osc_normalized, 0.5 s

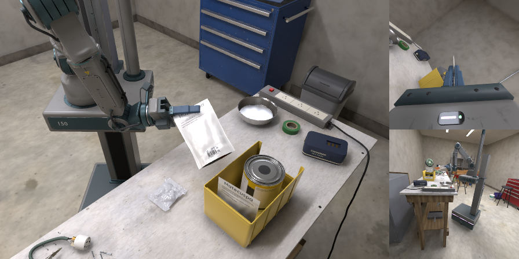R 302 400 1092, 8 98 18, 45 -20 87, 3. Camera 933 396 1589, -74 0 -67, -1 100 1

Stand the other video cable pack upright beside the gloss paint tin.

[0.246, 0.326, 0.302, 0.004, 0.481, -0.321, 1.00]
